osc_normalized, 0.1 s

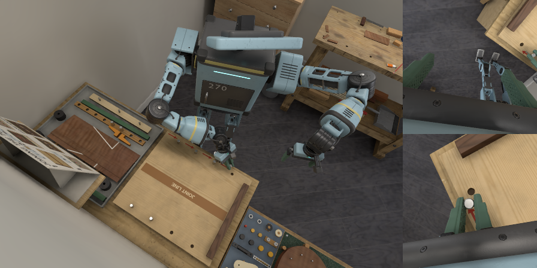R 405 97 93, 32 46 -83, 82 -58 0, 15. L 415 351 321, 0 0 -100, 0 -100 0, 110. Base. Camera 891 -70 1267, -48 -1 -88, -18 98 9

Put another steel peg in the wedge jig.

[0.020, 0.029, -0.014, 0.000, 0.000, 0.000, 1.00, 0.000, 0.000, 0.000, 0.000, 0.000, 0.000, -1.00, 0.000, 0.000, 0.000]
